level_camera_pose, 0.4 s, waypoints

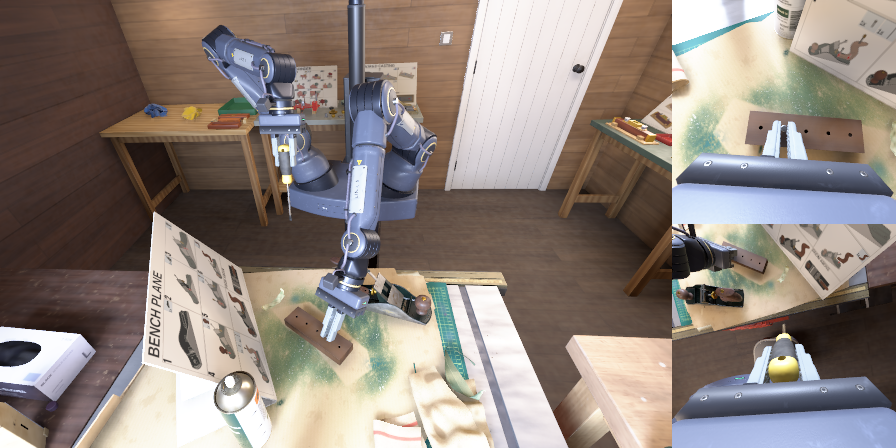R -152 353 769, -2 97 -25, -98 3 21, 32. L -46 624 422, -36 82 -45, -78 0 63, 9. Base. Camera 670, -3 59 80, 100 5 0
R462588442498597475402503521032 L488656356464582455422500563009 B500500500

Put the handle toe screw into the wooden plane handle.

R462588442498597474402503521000 L490630359468582452417500555006
